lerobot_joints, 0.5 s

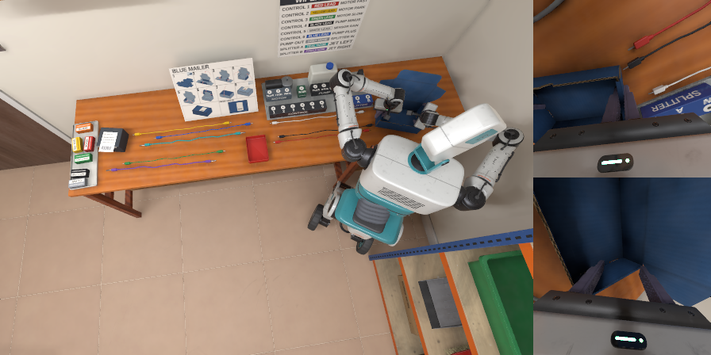R joints 99 16 -112 103 -129 73 10, 562 -36 863, 65 -3 -76, 76 0 65, 83. L joints 104 36 -115 110 -96 70 88, 468 161 831, 18 4 -98, -25 97 0, 9. Torso joints 300. Base. Camera -551 351 2217, 28 14 -95, 44 -90 0
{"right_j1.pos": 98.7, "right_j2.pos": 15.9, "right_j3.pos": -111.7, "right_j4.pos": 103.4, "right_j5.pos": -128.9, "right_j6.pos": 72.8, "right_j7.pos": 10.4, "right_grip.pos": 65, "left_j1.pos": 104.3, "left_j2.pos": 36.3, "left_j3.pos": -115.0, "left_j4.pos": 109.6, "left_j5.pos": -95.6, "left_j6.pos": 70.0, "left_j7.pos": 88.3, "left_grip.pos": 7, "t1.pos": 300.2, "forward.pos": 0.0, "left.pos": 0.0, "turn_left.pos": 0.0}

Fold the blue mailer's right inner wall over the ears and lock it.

{"right_j1.pos": 98.6, "right_j2.pos": 17.1, "right_j3.pos": -112.1, "right_j4.pos": 103.8, "right_j5.pos": -129.6, "right_j6.pos": 71.6, "right_j7.pos": 9.3, "right_grip.pos": 65, "left_j1.pos": 103.8, "left_j2.pos": 36.1, "left_j3.pos": -115.3, "left_j4.pos": 109.1, "left_j5.pos": -95.5, "left_j6.pos": 70.0, "left_j7.pos": 88.4, "left_grip.pos": 0, "t1.pos": 300.0, "forward.pos": 0.0, "left.pos": 0.0, "turn_left.pos": 0.0}
